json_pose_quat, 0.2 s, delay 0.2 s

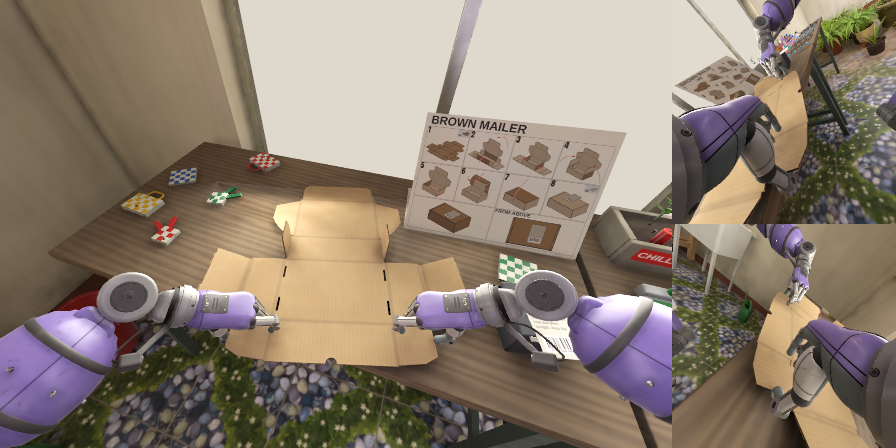R 367 -158 25, 4 21 -98, 18 96 21, 37, tips 15 10 112, 15 81 112, 6 43 74, -10 40 66. L 374 150 20, 5 -24 -97, -16 96 -24, 36, tips 15 -12 111, 15 -81 113, 6 -43 75, -10 -40 65. Base. Head -1 45. Camera 162 -1 531, 71 -1 -71, -1 -100 0
{"right": {"position": [0.367, -0.158, 0.025], "rotation": [0.010, 0.093, 0.990, 0.105], "gripper": 0.037, "thumb": [0.015, 0.010, 0.112], "index": [0.015, 0.081, 0.112], "middle": [0.006, 0.043, 0.074], "ring": [-0.010, 0.040, 0.066]}, "left": {"position": [0.374, 0.150, 0.020], "rotation": [0.014, -0.081, 0.989, -0.121], "gripper": 0.036, "thumb": [0.015, -0.012, 0.111], "index": [0.015, -0.081, 0.113], "middle": [0.006, -0.043, 0.075], "ring": [-0.010, -0.040, 0.065]}, "base": [0.000, 0.000, 0.000], "head": [-0.010, 0.783]}

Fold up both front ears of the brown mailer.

{"right": {"position": [0.367, -0.142, 0.054], "gripper": 0.035, "thumb": [0.015, 0.012, 0.111], "middle": [0.006, 0.044, 0.074]}, "left": {"position": [0.373, 0.134, 0.054], "gripper": 0.035, "thumb": [0.014, -0.012, 0.111], "index": [0.015, -0.082, 0.113], "ring": [-0.010, -0.041, 0.065]}}
